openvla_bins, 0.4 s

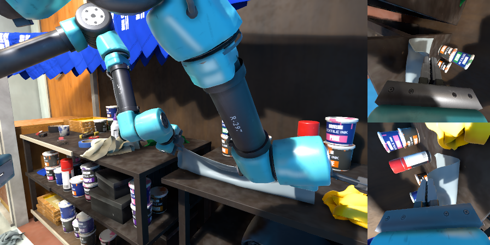R 311 119 478, 55 28 79, -21 96 -19, 2. L -21 94 716, 37 48 80, 33 -87 37, 2. Camera 999, -2 -99 -14

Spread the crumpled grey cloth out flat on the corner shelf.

105 174 99 127 124 129 0 102 174 97 142 127 121 0
